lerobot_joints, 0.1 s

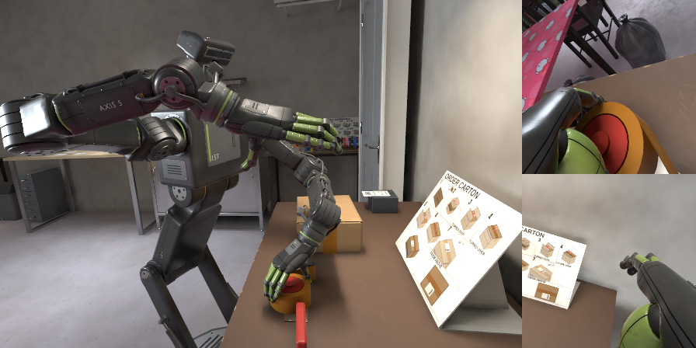R joints 135 74 -121 101 121 -46 7, 502 -290 420, 10 46 -88, 93 28 25, 96, tips 16 -36 106, 21 129 108, 4 130 108, -12 131 104, -31 125 84. L joints 57 -1 -78 63 90 -72 -73, 388 -127 41, 0 2 -100, 60 80 1, 96, tips 16 13 122, 22 -108 123, 4 -104 126, -12 -102 123, -28 -99 105. Torso joints 465. Base. Camera 761 -758 528, -55 80 -23, 83 55 -7
{"right_j1.pos": 134.8, "right_j2.pos": 74.4, "right_j3.pos": -121.3, "right_j4.pos": 100.9, "right_j5.pos": 121.3, "right_j6.pos": -46.1, "right_j7.pos": 6.7, "right_grip.pos": 100, "right_thumb_x.pos": 15.5, "right_thumb_y.pos": -36.2, "right_thumb_z.pos": 105.9, "right_index_x.pos": 20.8, "right_index_y.pos": 129.5, "right_index_z.pos": 107.5, "right_middle_x.pos": 4.1, "right_middle_y.pos": 129.6, "right_middle_z.pos": 108.4, "right_ring_x.pos": -12.4, "right_ring_y.pos": 130.9, "right_ring_z.pos": 104.3, "right_little_x.pos": -30.6, "right_little_y.pos": 124.8, "right_little_z.pos": 83.7, "left_j1.pos": 57.0, "left_j2.pos": -1.0, "left_j3.pos": -77.6, "left_j4.pos": 62.5, "left_j5.pos": 89.8, "left_j6.pos": -72.2, "left_j7.pos": -72.6, "left_grip.pos": 100, "left_thumb_x.pos": 15.9, "left_thumb_y.pos": 13.2, "left_thumb_z.pos": 122.3, "left_index_x.pos": 21.6, "left_index_y.pos": -108.5, "left_index_z.pos": 122.9, "left_middle_x.pos": 4.4, "left_middle_y.pos": -104.4, "left_middle_z.pos": 125.8, "left_ring_x.pos": -12.1, "left_ring_y.pos": -101.8, "left_ring_z.pos": 122.7, "left_little_x.pos": -27.5, "left_little_y.pos": -98.9, "left_little_z.pos": 104.9, "t1.pos": 465.0, "forward.pos": 0.0, "left.pos": 0.0, "turn_left.pos": 0.0}

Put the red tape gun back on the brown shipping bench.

{"right_j1.pos": 134.8, "right_j2.pos": 74.4, "right_j3.pos": -121.3, "right_j4.pos": 100.9, "right_j5.pos": 121.3, "right_j6.pos": -46.1, "right_j7.pos": 6.7, "right_grip.pos": 100, "right_thumb_x.pos": 15.5, "right_thumb_y.pos": -36.1, "right_thumb_z.pos": 106.0, "right_index_x.pos": 20.7, "right_index_y.pos": 129.6, "right_index_z.pos": 107.5, "right_middle_x.pos": 4.1, "right_middle_y.pos": 129.8, "right_middle_z.pos": 108.4, "right_ring_x.pos": -12.4, "right_ring_y.pos": 130.9, "right_ring_z.pos": 104.3, "right_little_x.pos": -30.2, "right_little_y.pos": 124.4, "right_little_z.pos": 84.4, "left_j1.pos": 56.7, "left_j2.pos": -1.1, "left_j3.pos": -77.6, "left_j4.pos": 62.2, "left_j5.pos": 89.9, "left_j6.pos": -72.1, "left_j7.pos": -72.9, "left_grip.pos": 100, "left_thumb_x.pos": 15.6, "left_thumb_y.pos": 14.2, "left_thumb_z.pos": 122.2, "left_index_x.pos": 21.6, "left_index_y.pos": -110.5, "left_index_z.pos": 121.9, "left_middle_x.pos": 4.4, "left_middle_y.pos": -106.6, "left_middle_z.pos": 125.3, "left_ring_x.pos": -12.1, "left_ring_y.pos": -103.9, "left_ring_z.pos": 122.2, "left_little_x.pos": -27.5, "left_little_y.pos": -101.5, "left_little_z.pos": 103.4, "t1.pos": 465.0, "forward.pos": -0.1, "left.pos": 0.1, "turn_left.pos": 0.0}
